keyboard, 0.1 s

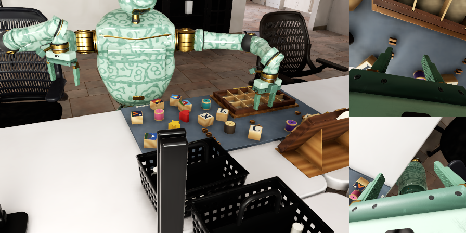R -435 487 1149, -1 100 -1, -93 0 38, 110. L 399 591 1165, -1 100 0, 91 1 41, 66. Base. Camera 681, 1 49 87, 100 -3 0

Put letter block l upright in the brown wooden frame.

L> a11 f3 s26 q8
